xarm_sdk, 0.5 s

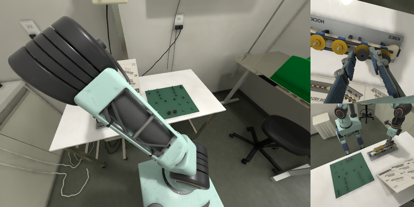R 463 285 899, 1 -1 -100, -46 89 -1, 36. Base. Camera -5 115 1421, 62 -16 -76, -26 -97 0
arm.set_servo_cartesian([462.7, 284.8, 898.9, -179.2, 0.0, -152.7])
arm.set_gripper_position(219)
base.move(0.0, 0.0, 0.0)

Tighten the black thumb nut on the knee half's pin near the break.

arm.set_servo_cartesian([463.4, 284.7, 898.8, -179.7, -0.4, -103.5])
